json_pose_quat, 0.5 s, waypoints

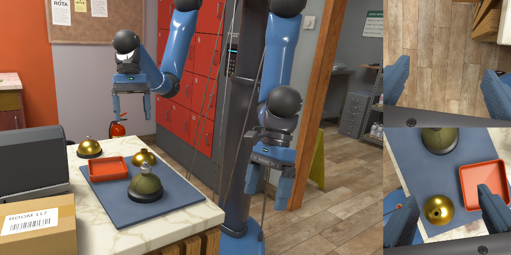R 518 6 178, 17 37 -91, 90 -44 -1, 77. L 450 418 78, 29 10 -95, -34 -92 -20, 94. Base. Camera 1002 669 442, -70 -63 -33, -68 73 6
{"right": {"position": [0.518, 0.006, 0.178], "rotation": [0.116, -0.829, -0.518, -0.176], "gripper": 0.077}, "left": {"position": [0.450, 0.418, 0.078], "rotation": [0.076, -0.970, 0.186, -0.134], "gripper": 0.094}, "base": [0.000, 0.000, 0.000]}

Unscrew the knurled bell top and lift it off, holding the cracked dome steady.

{"right": {"position": [0.563, 0.130, 0.140], "rotation": [0.031, -0.907, -0.399, -0.135], "gripper": 0.066}, "left": {"position": [0.483, 0.313, 0.083], "rotation": [0.053, -0.900, 0.162, -0.401]}}
